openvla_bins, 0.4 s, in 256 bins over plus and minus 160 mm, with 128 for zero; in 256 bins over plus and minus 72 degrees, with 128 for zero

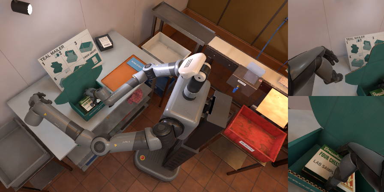R -380 28 1373, -17 50 85, -76 -62 21, 96, tips 17 -15 121, 29 102 124, 6 101 124, -17 101 121. L -572 22 1120, 14 -2 99, 79 61 -10, 40, tips 17 -19 124, 26 -75 125, 6 -75 125, -15 -76 121. Base. Camera 2156, 9 -49 -87

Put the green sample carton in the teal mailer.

127 128 128 128 128 128 255 128 125 127 129 134 126 128 134 128 127 134 128 128 128 128 128 128 128 106 128 128 128 128 128 128 128 128 128 128 128 128 128 128 128
